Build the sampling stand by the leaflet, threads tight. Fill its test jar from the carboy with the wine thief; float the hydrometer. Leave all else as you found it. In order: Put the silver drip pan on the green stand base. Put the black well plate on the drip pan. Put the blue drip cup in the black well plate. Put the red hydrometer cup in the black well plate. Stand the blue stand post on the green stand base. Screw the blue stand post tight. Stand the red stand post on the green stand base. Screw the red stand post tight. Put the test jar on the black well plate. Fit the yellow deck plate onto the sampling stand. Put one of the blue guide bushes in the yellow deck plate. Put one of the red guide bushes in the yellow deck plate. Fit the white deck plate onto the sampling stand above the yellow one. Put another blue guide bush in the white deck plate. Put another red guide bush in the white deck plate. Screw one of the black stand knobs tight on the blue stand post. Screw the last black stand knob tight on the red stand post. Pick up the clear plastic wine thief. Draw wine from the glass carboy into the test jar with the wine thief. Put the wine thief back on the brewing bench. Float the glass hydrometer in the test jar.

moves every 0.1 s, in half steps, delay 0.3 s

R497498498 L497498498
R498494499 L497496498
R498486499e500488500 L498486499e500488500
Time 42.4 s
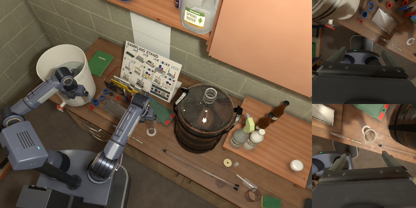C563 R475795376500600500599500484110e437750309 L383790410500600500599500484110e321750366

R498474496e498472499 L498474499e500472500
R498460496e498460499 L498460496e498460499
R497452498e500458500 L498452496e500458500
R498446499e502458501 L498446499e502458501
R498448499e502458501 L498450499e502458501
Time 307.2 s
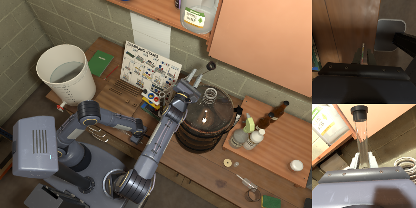C563 R540714399552493585576549457026e473711280 L465850368500600500444500417018e419729359

hold
L497516501
L499534502
L499546502e528530501
L497546501498498499500e528530501
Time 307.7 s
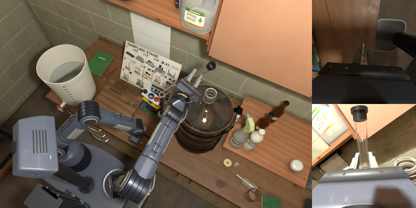C563 R540714399552493585576549457026e473711280 L465851368500600500444500417018e419729359

L496536500e521524504
L497524501500500500496e514516504
L498512499
L498502499
L497498501501500498497
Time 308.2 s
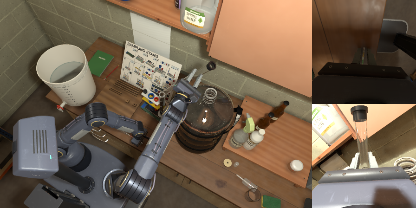C563 R540714399552494585576549457026e473711280 L465862369500600499445499416018e425736360

hold
L497498498500500500497
hold
L498498499500500500497
hold
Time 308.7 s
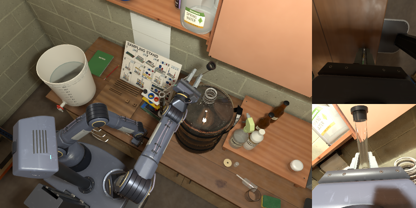C563 R540714399552493585576549457026e473711280 L465863369500600500445500417006e426737360

hold
hold
hold
R500490496 L497500501500500500506
R507480493
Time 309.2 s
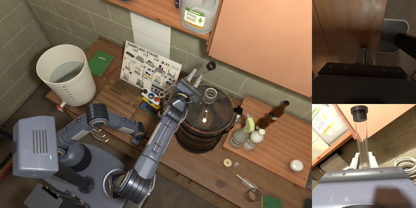C563 R540714399552493585576549457026e473711280 L465863369500600500445500417005e426737360

R510466492
R507458493
R504464490
R501478491502500501500
R498486492
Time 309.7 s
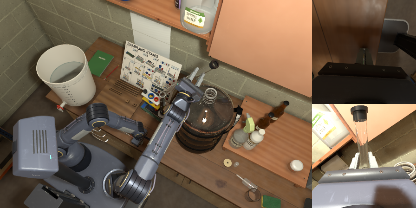C563 R542709398552494585576549458026e473711280 L465863369500600500445500416005e426737360

R498488492502500501500
R498486492501500503500
R499486490
R499486490501500503500
R502490482501502506500
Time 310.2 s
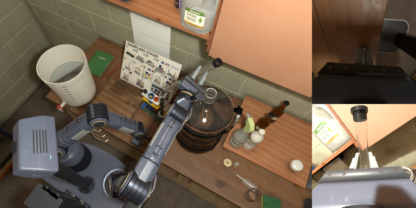C563 R544705396552493585575551458026e473711278 L465863369500600500445500417005e426737360

R503500469504502509500
R506510461503502514500
R507512459505500515500
R506512461505500515500
R509516456505500518500 L498492499
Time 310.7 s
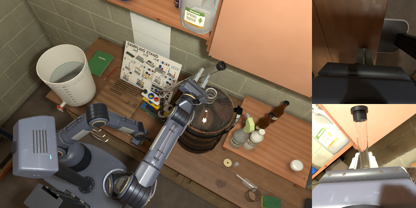C563 R546704391552495585572556459026e473712275 L465863369500600500445500417005e426737360

R521534433502504527500 L498462499
R528552414496506533500 L502432501499498497500
R534568408482512531500 L515408514501494487500
R539582416467518529500e471494493 L531396526501490477500
R543590421461522528500 L541392536500488469500
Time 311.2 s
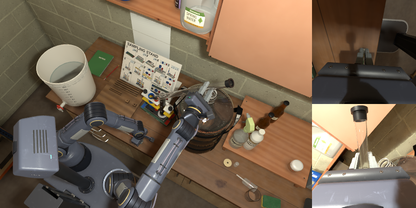C563 R551711376554503584559570460026e473715265 L466858369501600500445500416005e424735360

R542590422461522528500 L545398541501486468500
R541592420461520528500 L547396542501486468500
R540592419461520528500 L546394539501486465500
R539594420461522528500 L543388537502484463500
R535596425462522526500 L537388535502486463500
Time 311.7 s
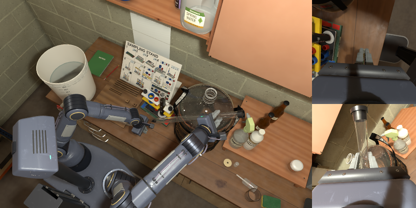C563 R562735353561543567530566431026e466714263 L476830377525597501456513411005e407721362

R530598434465518525500 L534386536502486463500
R525600442472518525500 L531384536501486461500e446480496
R518602452482516522500 L527384532502488459500
R514608459489514521500 L524380529504488460500
R512612465491514522500 L521378530504488460500
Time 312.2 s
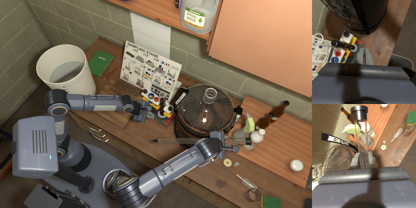C563 R572762333555576536501542409026e470712273 L487799388556583508475526406005e390713364

R511612471490514520500 L520380529504488460500
R510612473490514520500 L519378531502486459500
R508612472490514520500 L519380531502486459500
R510614473490514520500 L519382533503488457500
R510616473492514521500 L517390537502486459500
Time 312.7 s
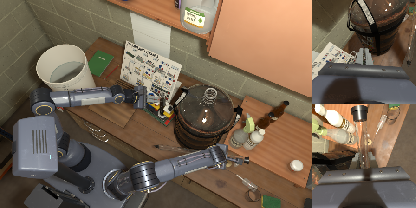C563 R577793323542589519481529406026e481713288 L494767396581556518498533406005e376709364

R508612472492514521500 L514410545492482457500
R508614472489514521500 L514426549481480452500
R509612475490514520500 L513446558474480451500
R507612474490514520500 L510460559472482454500
R506606475491512518500 L504484538481488469500
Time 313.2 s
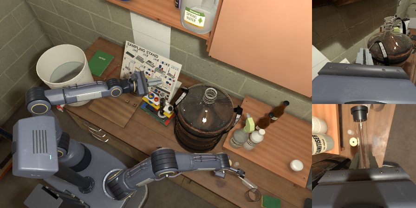C563 R580826316525597506464515408026e499724303 L500738407593521530525525406005e372709365

R504598479492510516500 L499500516492494486500
R503580488496506510500 L496508502
R500558496 L496508500
R497532501
R496514500 L496500500
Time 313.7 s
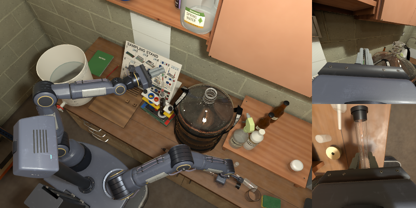C563 R583855310508600496452500412026e517744312 L503732417592500539539500408005e375712374

hold
hold
R497498501
hold
hold
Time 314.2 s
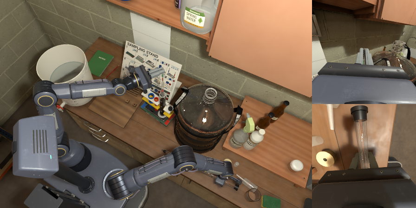C563 R583862309508600496452500412026e520751313 L503733417592500539539500408005e375712374

hold
hold
R498498499500500500515
hold
hold
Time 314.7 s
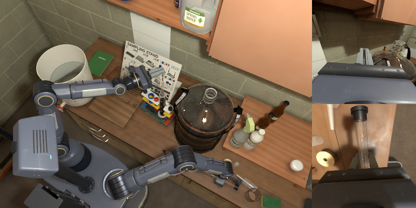C563 R583862309508600496452500412026e520751313 L503733417592500539539500408005e375712374

hold
R496490500 L496502500
R496460500 L496512500
R497430501 L497522498
R498416499 L497534498
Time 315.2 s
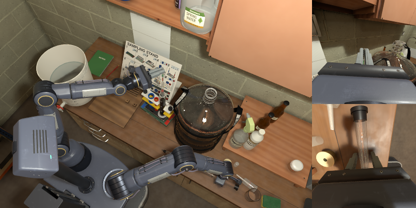C563 R583862309508600495452500412041e520751313 L503734417592500539539500408005e375712374

R498422499 L497546498
R498436499 L497556501
R498452499 L498562499
R498474499 L497570498e523518531
R498492499 L497572498
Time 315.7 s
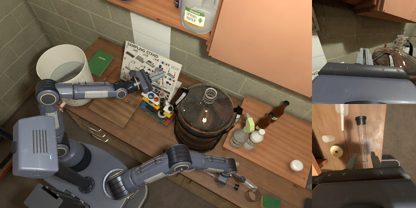C563 R583843309508600496452500412041e514740311 L503744417592500539539500408005e378714378

L497572501
L497570498
L497562498
L496556500
L496550500
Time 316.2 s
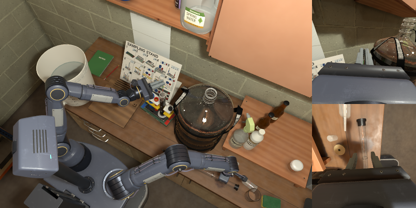C563 R583840309508600495452500412041e513738310 L503763417592500539539500408005e383718384

L497542501
L498536499
L497532498
L497530498
L496530500
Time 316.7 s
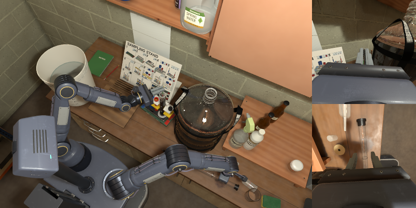C563 R583840309508600495452500412041e513738310 L503777417592500539539500408005e390724389

L497532501
L497530501
L497524498
L497518498
hold
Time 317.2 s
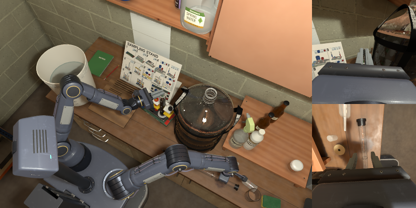C563 R583840309508600495452500412041e513738310 L503787417592500539539500408005e396729393

hold
hold
hold
hold
R497496501
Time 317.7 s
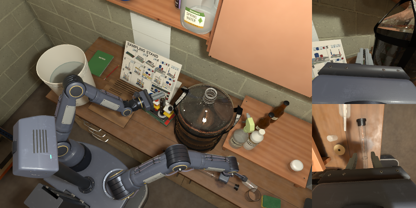C563 R583840309508600495452500412041e513738310 L503789417592500539539500408005e397730394

hold
R497498501
R497498501
hold
L496498500498500499519
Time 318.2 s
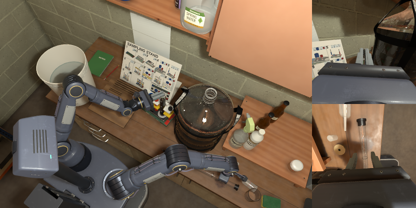C563 R583840309508600495452500412041e513738310 L503789417592500539539500408005e397730394

hold
hold
hold
hold
hold
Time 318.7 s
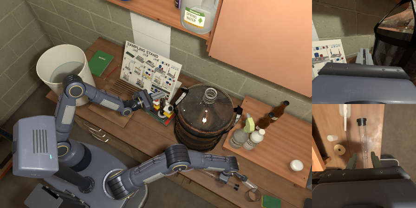C563 R583840310508600495452500412041e513738311 L503789417592500539539500408005e397730394

hold
L479498492
L453496480501498498516
L431486471
L420476466500500500516
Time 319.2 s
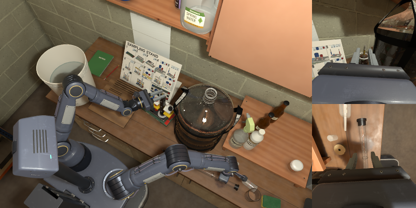C563 R583840310508600495452500412041e513738311 L502789417592500539539500408024e397730394

L426472467
L444474476500500500505
L461478483
L476486489
L485490493
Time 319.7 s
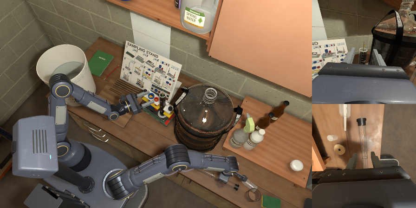C563 R583840310508600496452500412041e513738311 L484785409592500540540500408059e385722390

L490494496
hold
hold
hold
hold
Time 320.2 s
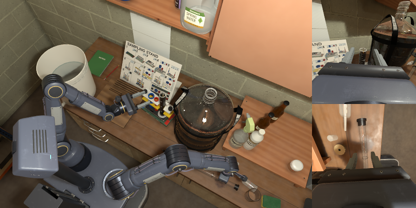C563 R583840310508600495452500412041e513738311 L480782407592500540540500408059e379719387

hold
hold
hold
hold
hold
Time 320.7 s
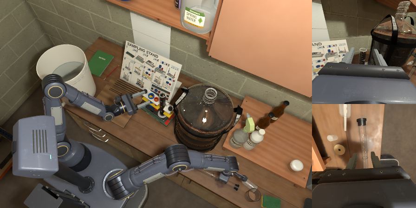C563 R583840310508600495452500412041e513738311 L480782407592500540540500408059e379719387

hold
hold
hold
hold
hold
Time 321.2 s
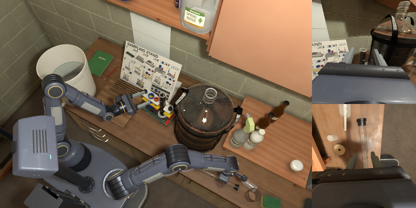C563 R583840310508600495452500412041e513738311 L480782407592500540540500408059e379719387

hold
hold
hold
hold
hold
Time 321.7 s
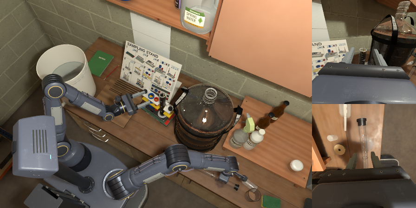C563 R583840310508600495452500412041e513738311 L480782407592500540540500408059e379719387

hold
hold
hold
hold
hold
